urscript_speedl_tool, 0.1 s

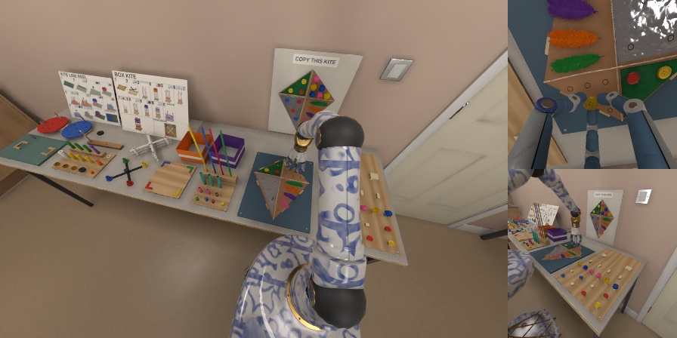R 210 708 536, 0 100 -1, -56 0 83, 20, tips 0 -19 146, 14 8 147, -16 9 146. Base. Camera 1520, 0 80 60, 100 0 0

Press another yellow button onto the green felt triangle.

speedl(in_tool([0.054, 0.239, 0.042, 0.00, 0.00, 0.00]), a=5)
rq_move(246)
set_thumb([0.000, 0.000, 0.000])
set_index([0.000, 0.000, 0.000])
set_middle([0.000, 0.000, 0.000])
set_base([0.000, 0.000, 0.00])
